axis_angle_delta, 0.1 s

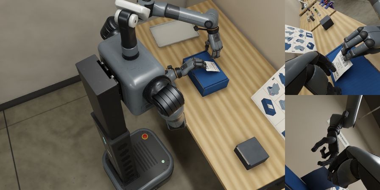R 515 26 942, 84 -40 -35, 38 -2 93, 0, tips 17 42 123, 24 55 125, 6 54 124, -13 50 121. L 591 59 970, 3 19 -98, 9 98 19, 40, tips 17 -19 123, 26 -75 125, 6 -75 125, -13 -40 67. Base. Camera -283 -660 2219, 27 47 -84, 83 -55 -5

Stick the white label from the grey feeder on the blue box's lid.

right position: -0.9 0.2 -1.9; rotation: 0.41 0.88 0.22 0.2; thumb: 0.1 0.6 -0.1; index: 0.0 -0.4 -0.1; middle: 0.0 -0.4 -0.2; ring: 0.0 0.0 0.0
left position: 0.0 0.0 0.0; gripper: 4.0; thumb: 0.0 0.0 0.0; index: 0.0 0.0 0.0; middle: 0.0 0.0 0.0; ring: 0.0 0.0 0.0
base: 0.0 0.0 0.0
